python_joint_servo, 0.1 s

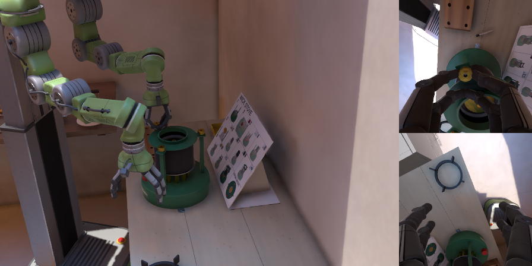R joints 31 24 59 21 132 131 -82, 551 -482 248, 0 0 -100, -100 -5 0, 119, tips 19 -67 146, 18 68 147, -18 67 147, -18 -68 147. L joints -34 -6 86 28 128 138 14, 461 -62 243, 0 0 -100, 84 54 0, 17, tips 18 16 145, 18 -17 146, -18 -5 141, -18 5 141. Torso joints 811. Base. Camera 1012 -1473 1034, -23 84 -48, 97 26 -2
right.servo_j([0.543, 0.422, 1.036, 0.366, 2.308, 2.291, -1.427])
right.gripper.move(0.119)
right.move_thumb(0.019, -0.067, 0.146)
right.move_index(0.018, 0.068, 0.147)
right.move_middle(-0.018, 0.067, 0.147)
right.move_ring(-0.018, -0.068, 0.147)
left.servo_j([-0.598, -0.099, 1.498, 0.482, 2.232, 2.401, 0.252])
left.gripper.move(0.017)
left.move_thumb(0.018, 0.016, 0.145)
left.move_index(0.018, -0.017, 0.146)
left.move_middle(-0.018, -0.005, 0.141)
left.move_ring(-0.018, 0.005, 0.141)
torso.move(0.811)
base.move(0.000, 0.000, 0.000)

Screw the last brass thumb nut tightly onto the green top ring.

right.servo_j([0.543, 0.418, 1.042, 0.366, 2.306, 2.294, -1.428])
right.move_ring(-0.018, -0.067, 0.147)
left.servo_j([-0.615, -0.138, 1.533, 0.489, 2.226, 2.408, -0.242])
left.gripper.move(0.003)
left.move_thumb(0.018, -0.010, 0.131)
left.move_index(0.018, 0.022, 0.123)
left.move_middle(-0.018, 0.019, 0.126)
left.move_ring(-0.018, -0.020, 0.126)
